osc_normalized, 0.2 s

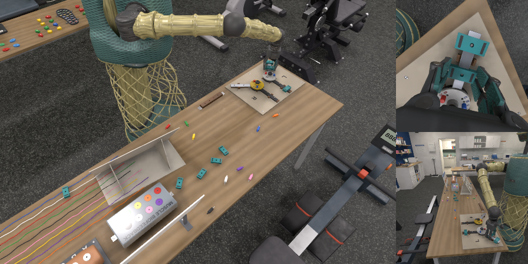R 806 209 41, 0 0 -100, 99 14 -1, 55. Base. Camera 770 -1349 1232, -17 59 -79, 96 29 0

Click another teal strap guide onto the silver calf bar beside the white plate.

[0.001, 0.000, -0.057, 0.000, 0.000, 0.000, 0.19, 0.000, 0.000, 0.000]
